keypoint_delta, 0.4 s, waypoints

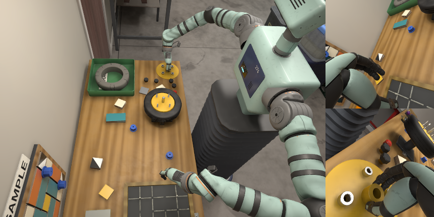R 125 1024 1021, 0 100 0, 2 0 -100, 25, tips 12 21 104, 21 59 105, 5 58 105. L 109 795 220, 1 100 0, 86 -1 -51, 47, tips 13 -9 105, 20 -69 106, 6 -69 105. Base. Camera 1898, 7 83 56, 100 -9 0

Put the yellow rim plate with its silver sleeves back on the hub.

R500485500499500485499500514t502515496i498491498m500493498 L500500500504499498497499502t500500500i500500500m500501500 B500500500
